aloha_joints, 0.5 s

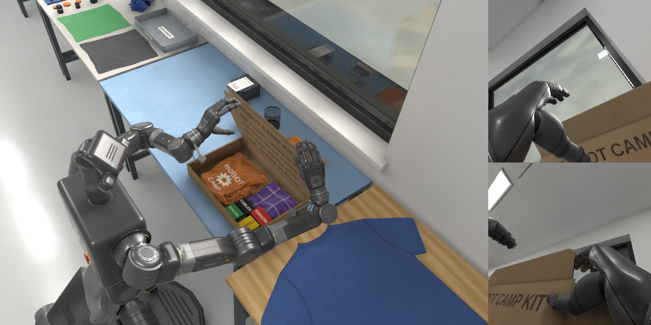R joints 70 8 9 30 128 -87 -99, 659 -145 357, 32 94 11, -21 -4 98, 61, tips 31 13 124, 18 88 126, 4 90 125, -12 92 122, -27 93 108. L joints 69 31 -60 126 -28 -79 74, 546 87 402, 97 -6 -25, -26 -10 -96, 96, tips 15 11 123, 22 -105 124, 4 -106 125, -13 -106 122, -28 -104 102. Torso joints 261. Base. Camera -72 -850 1385, 39 55 -74, 82 -57 1
[1.199, 0.540, -1.046, 2.195, -0.496, -1.376, 1.298, 1.00, 0.015, 0.011, 0.123, 0.022, -0.105, 0.124, 0.004, -0.106, 0.125, -0.013, -0.106, 0.122, -0.028, -0.104, 0.102, 1.219, 0.139, 0.149, 0.527, 2.231, -1.513, -1.732, 0.63, 0.031, 0.013, 0.124, 0.018, 0.088, 0.126, 0.004, 0.090, 0.125, -0.012, 0.092, 0.122, -0.027, 0.093, 0.108, 0.261, 0.000, 0.000, 0.000]

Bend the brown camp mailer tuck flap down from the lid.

[1.253, 0.367, -1.159, 1.901, -0.678, -1.292, 1.324, 1.00, 0.015, 0.011, 0.123, 0.021, -0.105, 0.124, 0.004, -0.107, 0.125, -0.013, -0.107, 0.122, -0.028, -0.105, 0.102, 1.222, 0.141, 0.150, 0.521, 2.230, -1.523, -1.760, 0.74, 0.015, 0.004, 0.124, 0.021, 0.090, 0.126, 0.004, 0.090, 0.125, -0.012, 0.092, 0.122, -0.027, 0.093, 0.108, 0.260, 0.000, 0.000, 0.000]
